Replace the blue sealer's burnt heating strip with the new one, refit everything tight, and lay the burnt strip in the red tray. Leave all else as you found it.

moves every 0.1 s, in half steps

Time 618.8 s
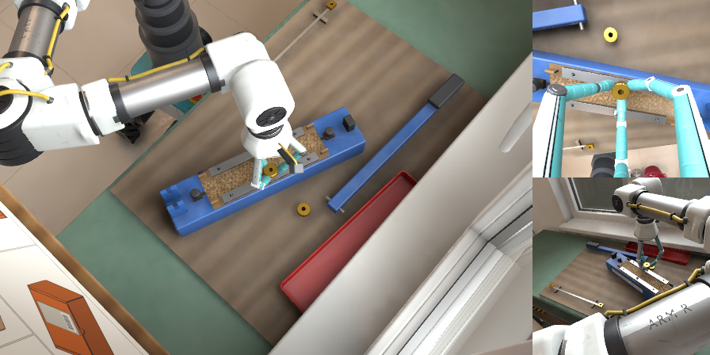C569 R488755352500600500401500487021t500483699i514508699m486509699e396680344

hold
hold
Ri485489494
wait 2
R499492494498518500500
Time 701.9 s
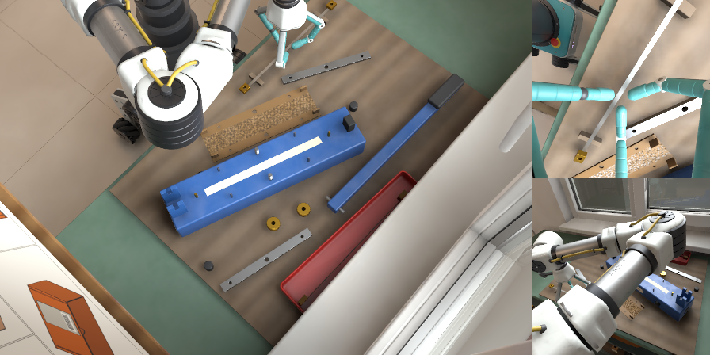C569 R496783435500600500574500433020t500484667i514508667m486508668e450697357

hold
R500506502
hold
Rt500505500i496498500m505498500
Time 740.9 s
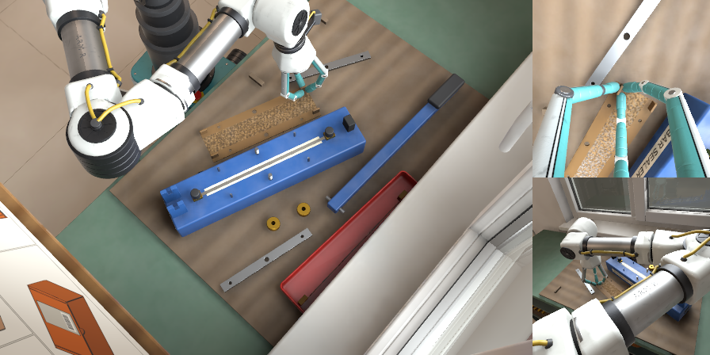C569 R505777409514599507543500410005t500491700i506505700m491505700e425700345

Rt500508497i490493496m508495497
Rt500523489i472483484m525484485
Rt500537481i457474471m539476473
Rt500540479i455472468m543474470
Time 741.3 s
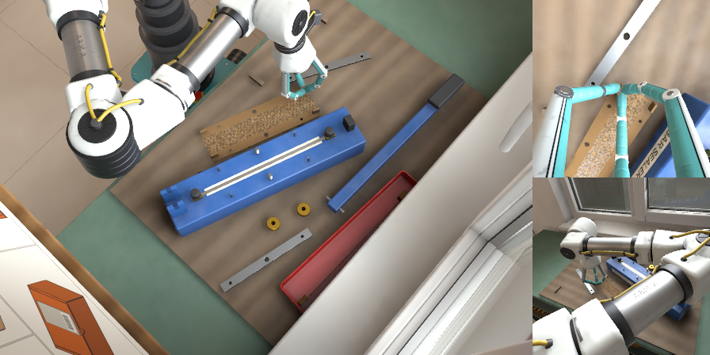C569 R505777409514599507543500410000t500493698i503504699m496504698e425700345

Rt500538480i457472468m543474470
Rt500537481i456472468
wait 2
R499498504495502505500
R501496504490502508500
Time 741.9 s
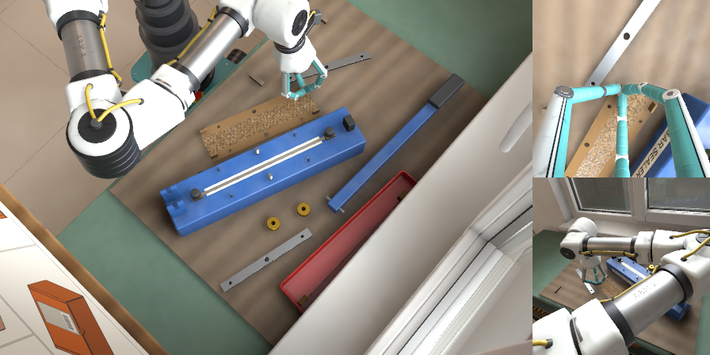C569 R505777409514599506543500410000t500494698i503504699m496504698e425700345

R503496507485502511500
R505496507485500513500
R503496507485500513500
R503494507487500514500
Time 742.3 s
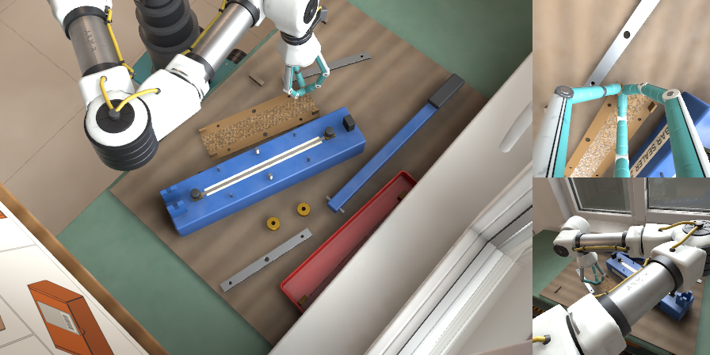C569 R505777409507600499542496410000t500494698i503504699m496504698e433697348

R503488505490500510500
R501480504
R500472502
R500470502
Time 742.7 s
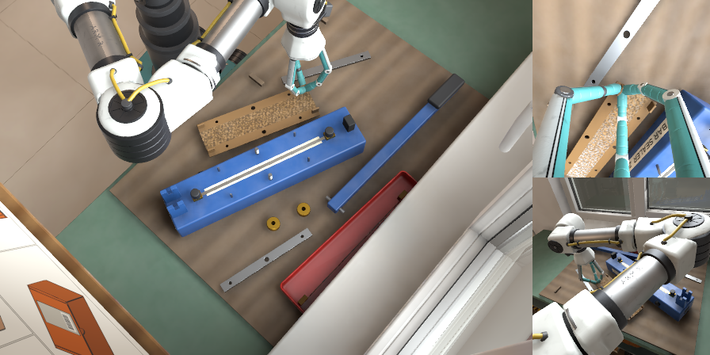C569 R505774409503600494543494410000t500494698i502504699m496504698e437695350

R500478502
hold
R499494504
hold
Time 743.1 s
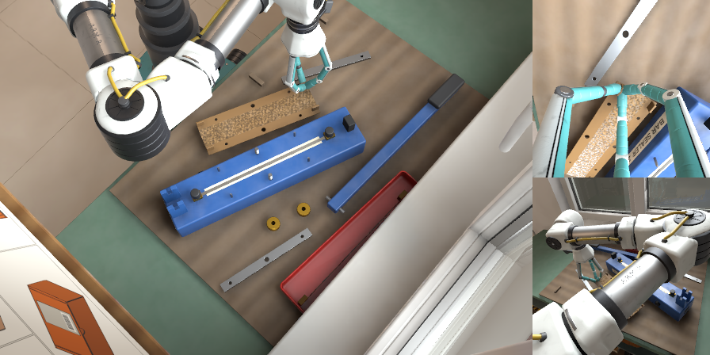C569 R505772409503600494543494410000t500494698i502504699m496504698e437694350

hold
R500476502
R501452496e488470498
R502416480
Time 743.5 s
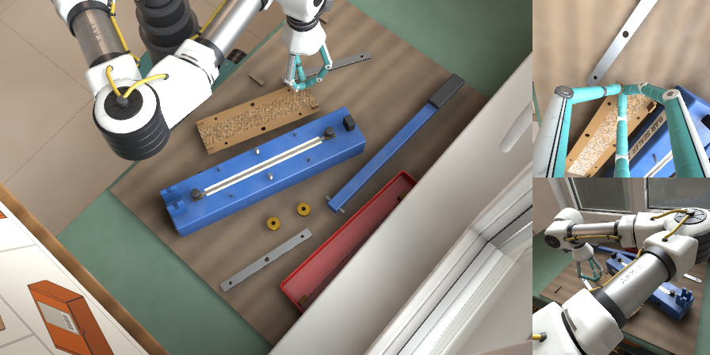C569 R505769409503600494543494410000t500494698i502504699m496504698e437692350

R502396460498498500500
R505396427498496500500
R506416401498494500500
R509452381498494500500
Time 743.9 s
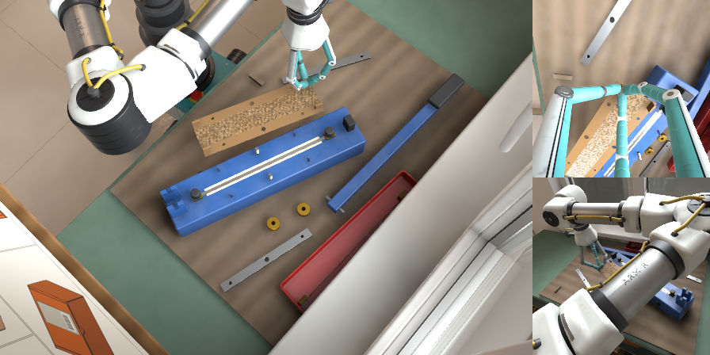C569 R506753399504600494544493411000t500494698i502504699m496504698e430684348

R509486377498494500500
R507514399
R504528433498496500500e466522487
R503524468e479514492
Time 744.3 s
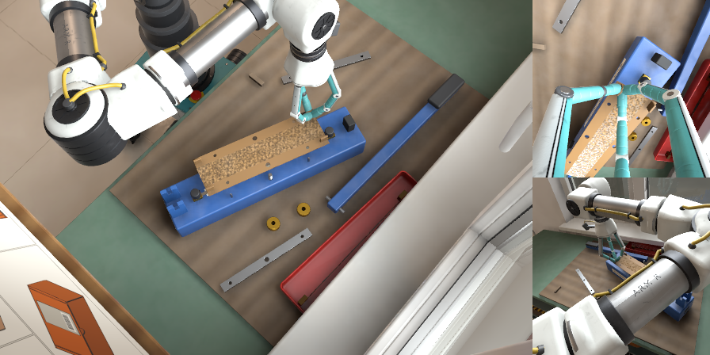C569 R507753381504600494547493412000t500494698i502504699m496504698e422687346

Re491506496
R500502498
hold
hold
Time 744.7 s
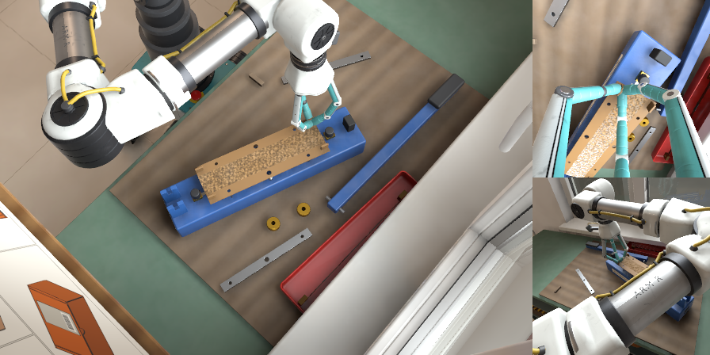C569 R507755379504600494547492412000t500494698i502504699m496504698e421688345

hold
R499498504498498498500
R499498506496498497500
R499498506496498497500
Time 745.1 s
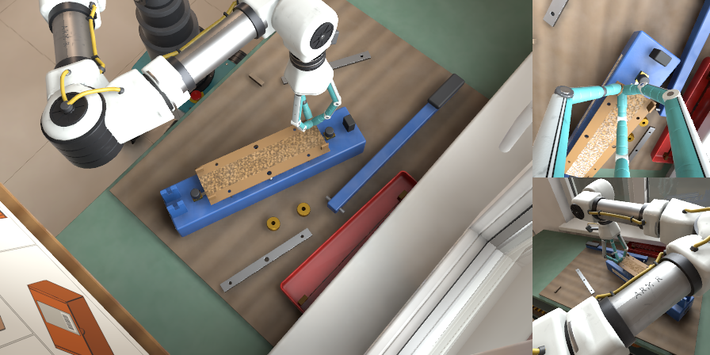C569 R508755379505600493548491413000t500494698i502504699m496504698e421688345

hold
hold
hold
R500498502
